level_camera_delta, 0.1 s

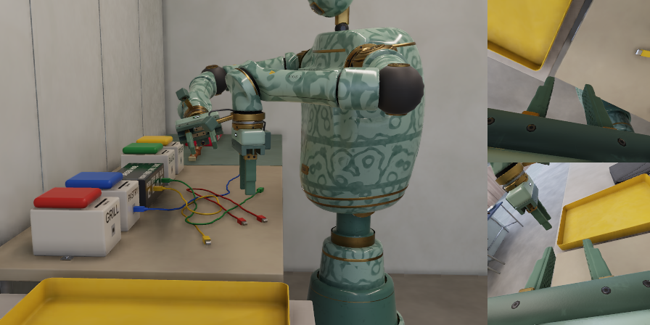R -97 205 1325, 17 35 -92, -97 23 -9, 42. L 7 259 1133, -1 100 0, -20 0 98, 42. Base. Camera 443, 0 18 98, 100 0 0

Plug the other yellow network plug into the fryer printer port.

R517532494514485511500 L500500500 B500500500
